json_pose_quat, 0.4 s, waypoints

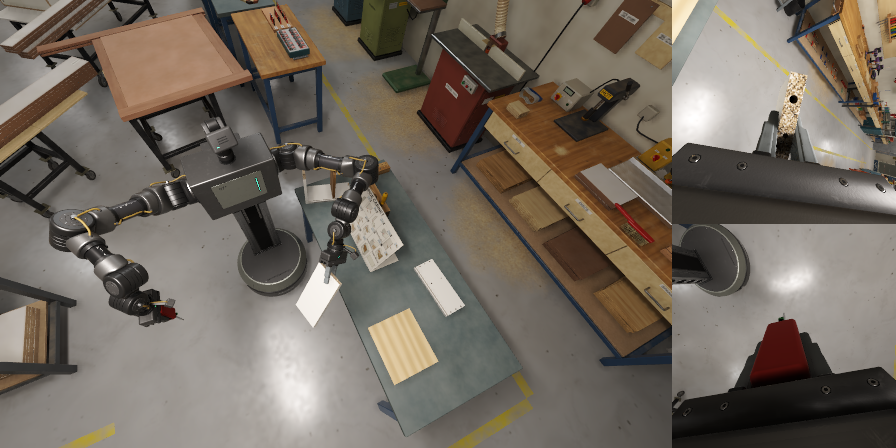R 505 -421 495, -1 1 -100, 99 -15 -1, 42. L 662 174 496, 59 -50 -64, 4 -77 64, 16. Base. Camera 953 14 1575, -41 24 -88, 45 89 4
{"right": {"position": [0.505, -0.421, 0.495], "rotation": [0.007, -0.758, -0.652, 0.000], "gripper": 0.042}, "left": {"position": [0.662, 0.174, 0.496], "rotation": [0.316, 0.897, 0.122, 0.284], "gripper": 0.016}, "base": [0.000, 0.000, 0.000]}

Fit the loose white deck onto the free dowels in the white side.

{"right": {"position": [0.505, -0.421, 0.496], "gripper": 0.032}, "left": {"position": [0.662, 0.175, 0.497], "rotation": [0.320, 0.895, 0.123, 0.285], "gripper": 0.000}, "base": [-0.015, -0.001, 0.073]}
